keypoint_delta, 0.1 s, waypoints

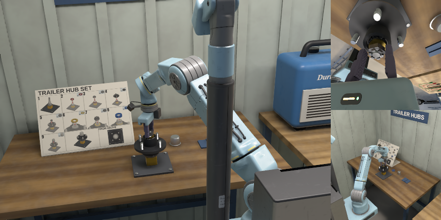R -85 634 1292, 1 100 0, 31 -1 95, 39. Base. Camera 791, -2 39 92, 100 4 0

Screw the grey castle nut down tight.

R495500502515499496486500502 B500500500
